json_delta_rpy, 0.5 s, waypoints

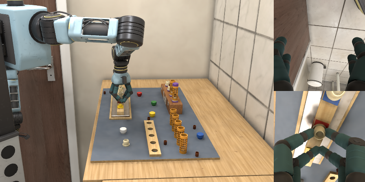R 380 -253 962, 1 0 -100, 91 -41 1, 13, tips 19 -14 129, 19 15 130, -19 5 127, -19 -5 127. L 73 338 585, -11 29 -95, -68 -72 -14, 112, tips 19 66 131, 19 -66 131, -19 -66 131, -19 66 131. Base. Camera -516 -1171 1463, 69 64 -34, 68 -74 0

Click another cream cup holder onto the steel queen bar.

{"right": {"position": {"x": -1.4, "y": -2.1, "z": 11.1}, "rotation": {"roll": -0.1, "pitch": 0.0, "yaw": 0.0}, "grip": 0.21, "thumb": {"thumb_x": 0.0, "thumb_y": -6.1, "thumb_z": 0.4}, "index": {"index_x": 0.0, "index_y": 5.6, "index_z": 0.7}, "middle": {"middle_x": 0.0, "middle_y": 5.3, "middle_z": 0.7}, "ring": {"ring_x": 0.0, "ring_y": -6.2, "ring_z": 0.7}}, "left": {"position": {"x": 0.0, "y": -0.1, "z": -0.1}}}
